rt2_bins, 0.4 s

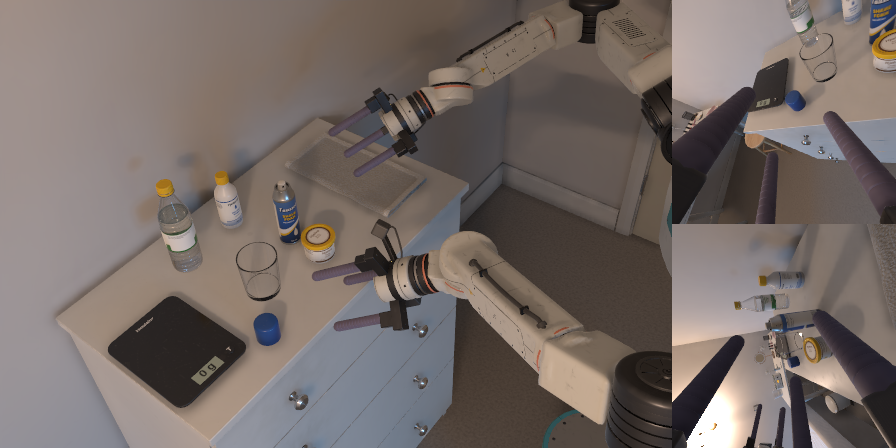R 669 -382 166, 90 20 -38, -10 -76 -64, 93. L 726 -20 153, 84 -30 -46, -48 -81 -35, 92. Camera 726 820 1116, -1 -72 -69, -99 9 -8

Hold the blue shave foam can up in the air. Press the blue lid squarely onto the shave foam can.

0 156 146 103 153 158 103 69 166 101 96 145 137 150 70
